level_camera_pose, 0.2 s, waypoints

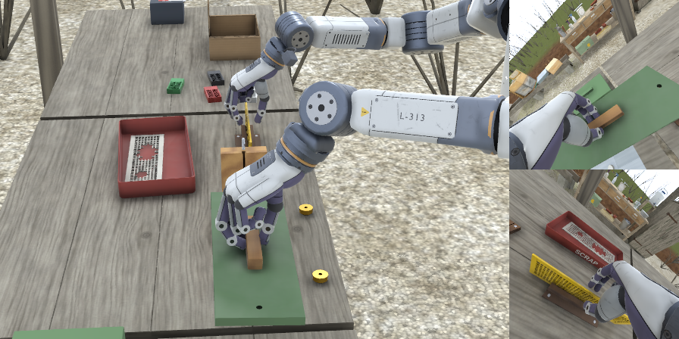R -25 766 1770, 0 100 0, -100 0 -5, 25, tips 16 26 124, 23 67 126, 6 67 125, -10 40 66, -21 39 60. L -9 620 1016, 0 100 0, 100 0 5, 14, tips 16 -34 125, 22 -64 124, 4 -64 124, -10 -40 66, -21 -39 59. Base. Camera 850, -1 45 89, 100 1 0
R494692693500600500400500495025t500500500i500500500m500500500r500500500l500500500 L498655504500600500600500505014t500500500i500500500m500500500r500500500l500500500 B500500500

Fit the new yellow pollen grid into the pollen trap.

R494691692500600500400500495023t500505500i500498500m499498500 L498655504500600500600500505000t501475491i499512496m500511495r500500499l501500499
